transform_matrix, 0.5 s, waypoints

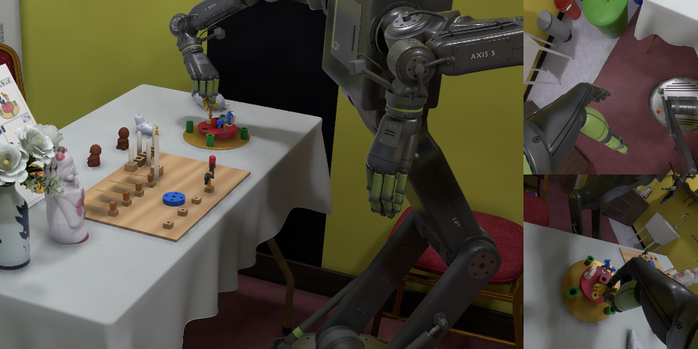R 274 -548 830, -5 8 -100, -29 95 9, 1, tips 16 35 124, 17 56 125, 7 45 63, -10 43 56, -22 42 51. L 140 429 1030, -47 -32 -83, -68 -47 56, 96, tips 15 12 123, 21 -106 124, 4 -106 125, -13 -107 122, -28 -104 102. Base. Camera 721 1685 1635, -24 -88 -41, -97 24 6
right matrix: -0.957 -0.286 -0.049 0.274 -0.290 0.953 0.084 -0.548 0.023 0.094 -0.995 0.830; gripper: 0.001; thumb: 0.016 0.035 0.124; index: 0.017 0.056 0.125; middle: 0.007 0.045 0.063; ring: -0.010 0.043 0.056; little: -0.022 0.042 0.051
left matrix: 0.569 -0.678 -0.465 0.140 -0.822 -0.472 -0.319 0.429 -0.003 0.564 -0.826 1.030; gripper: 0.096; thumb: 0.015 0.012 0.123; index: 0.021 -0.106 0.124; middle: 0.004 -0.106 0.125; ring: -0.013 -0.107 0.122; little: -0.028 -0.104 0.102
base: 0.000 0.000 0.000

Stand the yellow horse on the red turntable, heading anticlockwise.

right matrix: -0.948 -0.314 -0.054 0.276 -0.318 0.942 0.104 -0.549 0.018 0.116 -0.993 0.820; gripper: 0.000; thumb: 0.017 0.046 0.120; index: 0.018 0.044 0.120; ring: -0.011 0.044 0.055; little: -0.021 0.041 0.051
left matrix: 0.569 -0.678 -0.465 0.141 -0.822 -0.471 -0.319 0.429 -0.003 0.564 -0.826 1.030
